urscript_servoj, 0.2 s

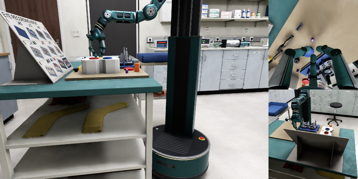R joints 54 31 62 11 -54 163, 406 -421 938, -1 1 -100, -76 65 1, 21, tips 0 -19 153, 16 9 152, -16 9 152. Torso joints 836. Base. Camera 1328 317 1014, -86 -45 -26, -46 89 -1
servoj([0.9426, 0.5331, 1.0749, 0.1910, -0.9451, 2.8445])
rq_move(219)
set_thumb([0.000, -0.019, 0.153])
set_index([0.016, 0.009, 0.152])
set_middle([-0.016, 0.009, 0.152])
set_torso([0.836])
set_base([0.000, 0.000, 0.0000])

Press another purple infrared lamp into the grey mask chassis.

servoj([0.9603, 0.5962, 0.9243, 0.1937, -0.8475, 2.8358])
set_index([0.016, 0.010, 0.153])
set_middle([-0.017, 0.010, 0.153])
set_base([0.000, 0.000, -0.0004])
